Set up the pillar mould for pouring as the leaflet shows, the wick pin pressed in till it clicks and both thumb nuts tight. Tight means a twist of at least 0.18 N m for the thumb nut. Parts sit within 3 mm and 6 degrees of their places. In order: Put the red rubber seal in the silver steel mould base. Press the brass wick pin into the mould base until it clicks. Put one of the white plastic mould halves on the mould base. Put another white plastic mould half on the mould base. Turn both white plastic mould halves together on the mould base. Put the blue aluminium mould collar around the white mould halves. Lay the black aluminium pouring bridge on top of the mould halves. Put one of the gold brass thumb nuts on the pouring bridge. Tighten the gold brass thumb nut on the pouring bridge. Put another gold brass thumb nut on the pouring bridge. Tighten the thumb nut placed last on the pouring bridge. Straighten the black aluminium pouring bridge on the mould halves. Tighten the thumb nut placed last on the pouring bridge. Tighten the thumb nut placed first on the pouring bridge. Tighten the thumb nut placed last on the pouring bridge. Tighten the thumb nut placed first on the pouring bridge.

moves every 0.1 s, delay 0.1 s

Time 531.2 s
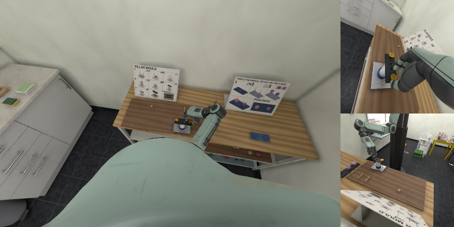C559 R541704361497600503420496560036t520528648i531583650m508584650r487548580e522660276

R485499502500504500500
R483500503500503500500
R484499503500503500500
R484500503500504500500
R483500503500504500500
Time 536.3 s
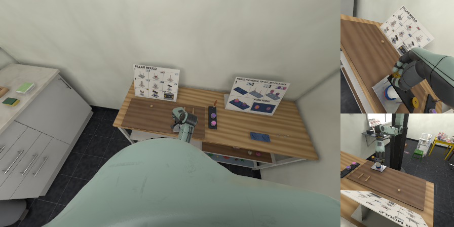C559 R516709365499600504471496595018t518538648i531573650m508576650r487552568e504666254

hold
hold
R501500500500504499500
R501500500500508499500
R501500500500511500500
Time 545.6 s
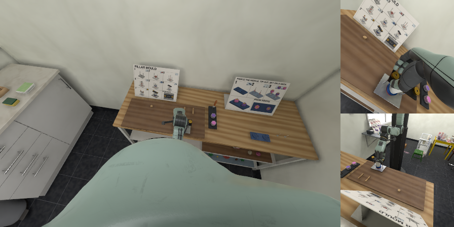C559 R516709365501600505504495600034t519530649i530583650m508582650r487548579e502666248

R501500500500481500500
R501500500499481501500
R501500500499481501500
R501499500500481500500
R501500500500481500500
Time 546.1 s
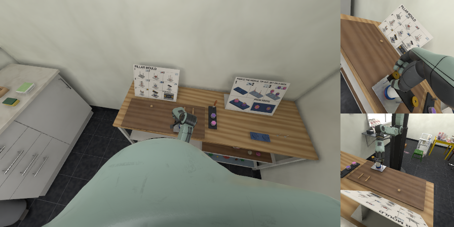C559 R516709365499600504468496595034t519530649i530583650m508582650r487548579e504666254

R501499500500482500500
R500500500499482500500
R500500500499481500500
R501500500499481500500
R501500500499481500500
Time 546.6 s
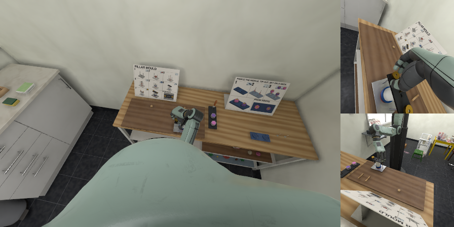C559 R516709365498600504436496577034t519530649i530583650m508582650r487548579e508665263

R501500501500481501500
R501500501500482501500
R500500500499482500500
R500500500499481500500
R500500500500481500500
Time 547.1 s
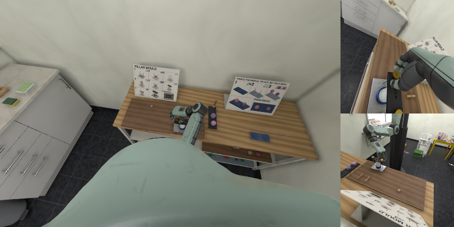C559 R516709364497600503413496549034t519530649i530583650m508582650r487548579e513662274

R500500501500481500500
R500500501499481500500
R500500500499481500500
R500500500499482500500
R500500500500486500500
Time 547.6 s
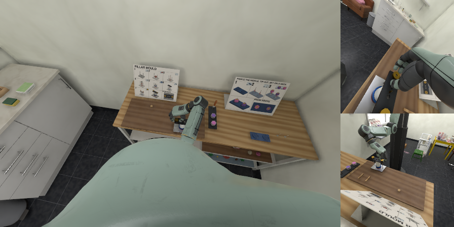C559 R516709364496600501401496514034t519530649i530583650m508582650r487548579e517658285

R500500500500490500500
R500500499499494500500
hold
hold
R500500500
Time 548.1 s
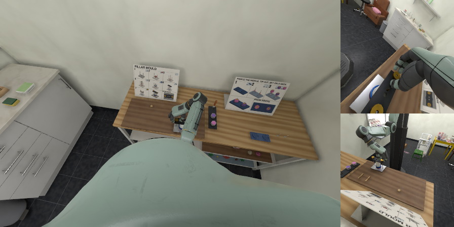C559 R516709364496600500400496497034t519530649i530583650m508582650r487548579e518655290

hold
hold
hold
hold
hold
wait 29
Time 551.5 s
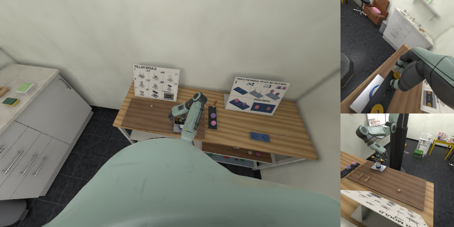C559 R516709364496600500400496497034t519530649i530583650m508582650r487548579e518655290

hold
hold
hold
hold
hold
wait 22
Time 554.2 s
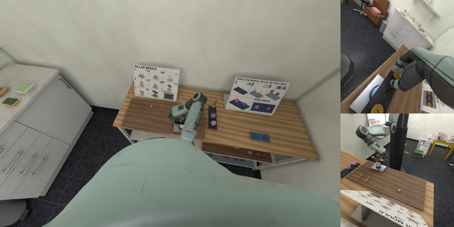C559 R516709364496600500400496497034t519530649i530583650m508582650r487548579e518655290

hold
hold
hold
hold
hold
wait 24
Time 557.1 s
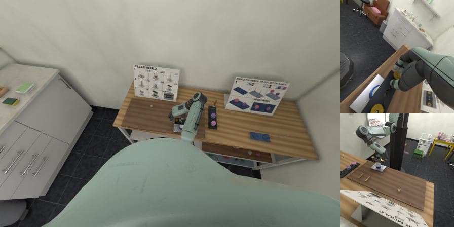C559 R516709364496600500400496497034t519530649i530583650m508582650r487548579e518655290

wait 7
R500501501
hold
hold
hold
Rt500505500i500497500m500497500
Rt500508500i500493500m500493500
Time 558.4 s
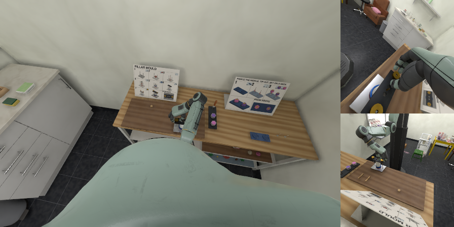C559 R516709365496600500400496497034t519530649i530583650m508582650r487548579e518655291

Rt500511500i500491500m500490500
Rt500506500i500490500m500495500
Rt500506500i500495500m500494500
R500501499t501507498i500497499m500496499
Rt501516495i499494498m500492497r500500497
